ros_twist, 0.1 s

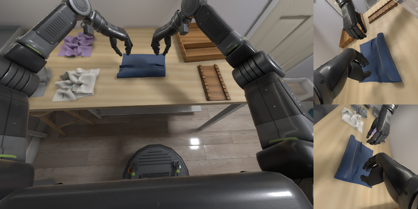R 628 -54 94, 0 0 -100, 26 97 1, 18, tips 15 30 124, 21 63 125, 4 63 125, -13 63 122, -28 66 109. L 633 131 94, 0 0 -100, -26 97 -1, 19, tips 15 -30 125, 21 -64 125, 4 -63 125, -13 -63 122, -28 -66 109. Base. Head -3 54. Camera 150 -4 475, 44 -3 -90, -5 -100 1

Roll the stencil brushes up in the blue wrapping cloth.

right_twist: {linear: {x: -0.006, y: 0.001, z: 0.008}, angular: {x: 0.00, y: 0.00, z: 0.00}}
right_gripper: {position: 0.018}
right_thumb: {thumb_x: 0.000, thumb_y: 0.000, thumb_z: 0.000}
right_index: {index_x: 0.000, index_y: 0.000, index_z: 0.000}
right_middle: {middle_x: 0.000, middle_y: 0.000, middle_z: 0.000}
right_ring: {ring_x: 0.000, ring_y: 0.000, ring_z: 0.000}
right_little: {little_x: 0.000, little_y: 0.000, little_z: 0.000}
left_twist: {linear: {x: -0.008, y: -0.002, z: 0.005}, angular: {x: 0.00, y: 0.00, z: 0.00}}
left_gripper: {position: 0.019}
left_thumb: {thumb_x: 0.000, thumb_y: 0.000, thumb_z: 0.000}
left_index: {index_x: 0.000, index_y: 0.000, index_z: 0.000}
left_middle: {middle_x: 0.000, middle_y: 0.000, middle_z: 0.000}
left_ring: {ring_x: 0.000, ring_y: 0.000, ring_z: 0.000}
left_little: {little_x: 0.000, little_y: 0.000, little_z: 0.000}
cmd_vel: {linear: {x: 0.129, y: 0.004}, angular: {z: 0.00}}
head: {pan: 0.00, tilt: 0.00}
